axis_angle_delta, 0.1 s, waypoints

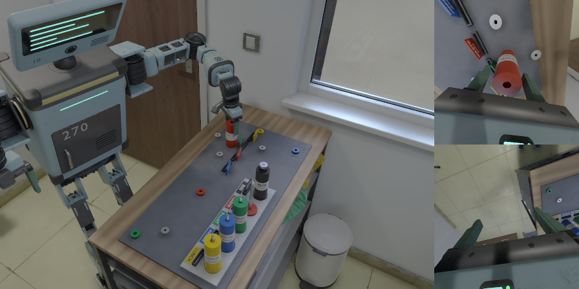R 375 -333 358, 9 1 -100, -17 99 0, 110. L 311 526 109, 2 7 -100, -95 31 0, 67. Base. Camera 1141 -373 1025, -55 54 -64, 70 72 0

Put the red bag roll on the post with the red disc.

right position: 0.0 0.0 -0.1; rotation: -0.11 0.51 -0.85 0.8
left position: 0.0 0.0 0.0; gripper: 4.3
base: 0.0 -0.1 0.0
